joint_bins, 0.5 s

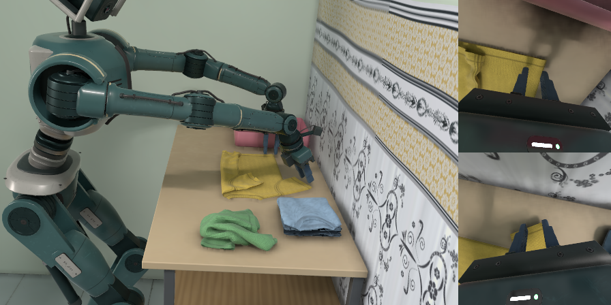R joints 82 -9 -110 26 -85 46 16, 695 29 36, 46 19 -87, 39 -92 0, 30. L joints 84 26 -100 49 94 -77 -67, 613 249 32, 0 0 -100, 100 -1 0, 26. Torso joints 341. Base. Camera 337 -1340 646, 8 93 -37, 100 -6 6

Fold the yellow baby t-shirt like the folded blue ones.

121 123 129 116 129 124 119 70 123 126 129 122 127 132 125 60 128 128 128 128
